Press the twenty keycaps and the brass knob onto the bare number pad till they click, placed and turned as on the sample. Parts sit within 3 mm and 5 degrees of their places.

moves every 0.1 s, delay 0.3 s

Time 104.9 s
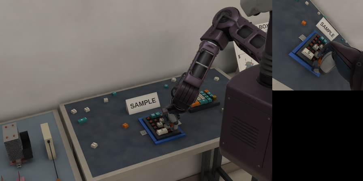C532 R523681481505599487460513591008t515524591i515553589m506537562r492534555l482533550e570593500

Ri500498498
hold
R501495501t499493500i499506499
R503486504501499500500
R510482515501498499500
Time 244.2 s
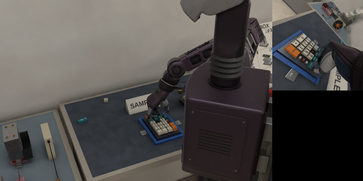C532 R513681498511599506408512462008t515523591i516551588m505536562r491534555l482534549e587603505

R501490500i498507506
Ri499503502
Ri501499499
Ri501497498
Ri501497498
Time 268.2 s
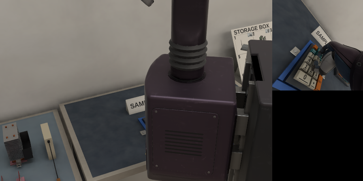C532 R512680492510599508463497593007t514524591i515552592m505537557r492535551l482534546e575646432

R504495490489501495500m500500504r500499503l500500502e528435572
R505500489488501495500m500500504l500500502e518440563
R503501491490501496500r500499502e505465537
R501500494495501498500r500500502l500500501e500487513
Rm500500501l500500501
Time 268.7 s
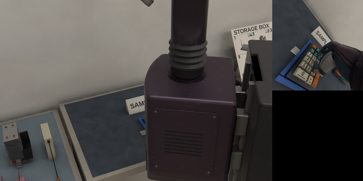C532 R514677490513599501463504593011t514523591i514555592m505537559r492534552l482534547e582633447

Rl500499502
hold
hold
R498505501500501500500
R498510501500502500500
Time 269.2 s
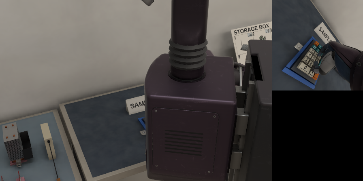C532 R515677487517598492464514592010t514523591i514556592m505536562r492534555l482533549e583624456

R498514500
R499514500
R500512498i500501501
R500508497i499502503
R499499497i499503505
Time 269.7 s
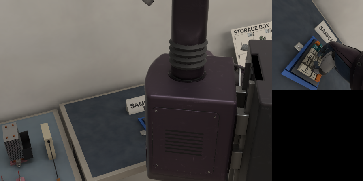C532 R515680488516598492466513593010t514523591i515554590m505536562r492534555l482533550e582626456

R499490497i499503506e502491507
R499490498i499503505
Ri500501501
R499498499i500499498
hold
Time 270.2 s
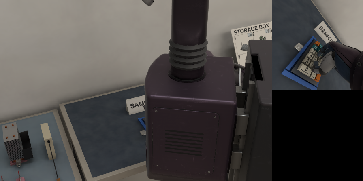C532 R515679488516598492466513593011t514523591i514556593m505536562r492534555l482533550e582625456

R499499499
R500495501t500497500i500503500
R501487504500499500500
R505484514500497501500
R511486529501494502500
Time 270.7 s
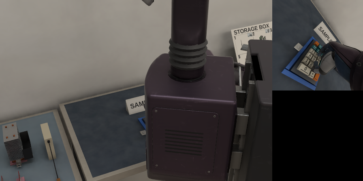C532 R515678487516598492466514593011t514523591i514556592m505536562r492534555l482533550e582624457

R518491545502491504500e511488491
R522495555503489505500e507504485
R525498561504489506500e498518487
R526499563504488506500e490524495
R526500564504488506500e482526505
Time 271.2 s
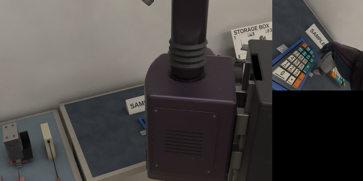C532 R520672502513599494457511589015t514520591i514559592m505536562r492534555l482533550e586618457

R526501563503488505500e474527515
R525504560503488505500e471520525
R522511556502488505500e470507534
R518518546502491504500
R511524529501495502500
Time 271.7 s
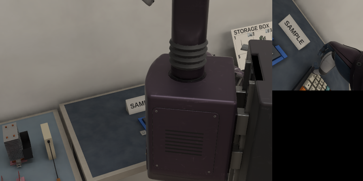C532 R533672534503600500438502579015t514520591i514559592m505536562r492534555l482533550e580628457

R505524514501497501500
R501519505
R499511501
hold
hold
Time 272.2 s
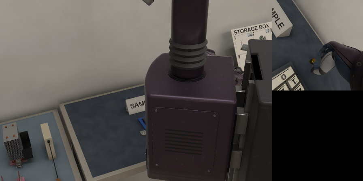C532 R540682551497600502430497571015t514520591i514559592m505536562r492534555l482533550e568631469

hold
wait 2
R499506499t500505500i500494500
R498512499
R498510500501500500500i500494500
R498504500i501494500
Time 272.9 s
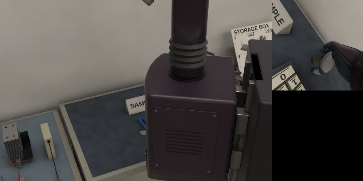C532 R539684551498600502430497571015t514520591i514559592m505536562r492534555l482533550e566632470

Rt500501500i501494500
Rt500502500i500497500
Rt500500499i500498498
Rt500501498i500497497m500500498r500500498l501500498
Rt501502499i501496498m500500497
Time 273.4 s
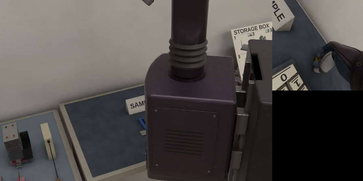C532 R539687551497600503430496571006t514525591i515550593m505536562r492534555l482533550e565633470

Rt501504499r500500497
Rm500500497l500500498
Rt500503499r500500498
R499498499m500500498l500501499
R499496499
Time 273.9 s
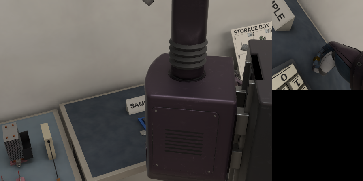C532 R539687551497600503430496571005t515525590i515549592m505536559r492534553l482533548e565633470

R499493499r499501499l500501499
R498491498
R496486494
R493482487
R486482472
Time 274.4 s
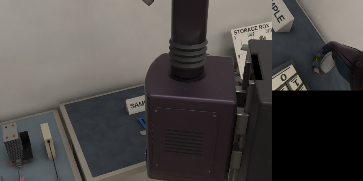C532 R539686551497600503430496571005t515525590i515549592m505537557r492534551l482534546e565633470

R478485456
R471491443
R468496438
R467498437
R468498439
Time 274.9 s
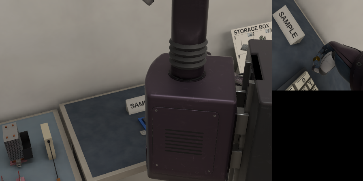C532 R533678538498600503430496571005t515525590i515549592m505536557r491535551l482534546e573633461

R473497448
R479498460
R486502476
R492506488
hold
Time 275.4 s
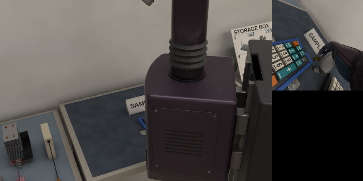C532 R519676510498600504430496571005t515525590i515549592m505536557r491535551l482534546e579639442

hold
R499500499
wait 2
R500502499
R500504499
R500505498
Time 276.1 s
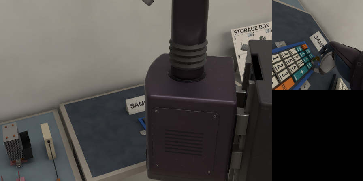C532 R517678505497600503430496571005t515525590i515549592m505536557r491535551l482534546e578641438

R499505499
hold
hold
hold
R499500499t501502499i500498499
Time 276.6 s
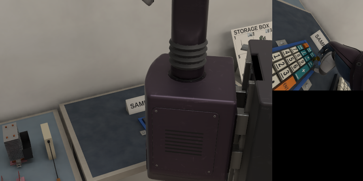C532 R517680505497600503430496571005t515525590i515549592m505536557r491535551l482534546e578642437

R499501499t500501500i500499500
Rt500499500i500501500
R499499499t499496500i500503500
R499491499i500504499
R500484499499500499500t500497500
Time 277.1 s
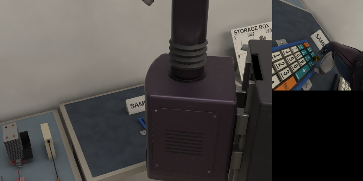C532 R517681505497600503430496571006t515525591i515550592m505536557r491535551l482534546e578642437

R505487496495500494500t500501500i499503500m500500502r500500502l500500501
R509495492490500490500m500500504r500499503
R508499493490500491500m500500504l500500502
R505499495493500494500m500500503r500499502
R502499497497500497500r500500502
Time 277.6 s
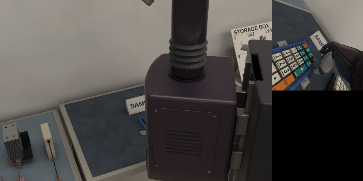C532 R519676504502600499430503571011t514522591i515555592m505536558r491534552l482534546e579640439

Rl500500501
Rl500500501
Rr500500501
hold
R498503500
R498508500
R498513499
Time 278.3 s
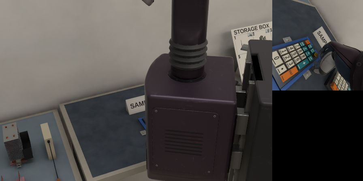C532 R521676502510599490430514570010t514523590i514555592m505536562r491534555l481534549e581636444

R499517499
R499517499499500499500
R500514498i499503503
R501506497
R501493496i498506507
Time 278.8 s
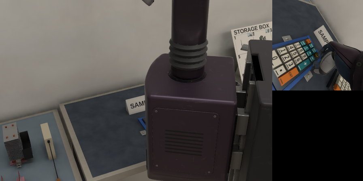C532 R520680503509599491430512570009t514523590i515553588m505536562r491534556l481534549e580638443

R501488497i498506508
R500490498i498505505
Ri500500499
Ri500498498
hold
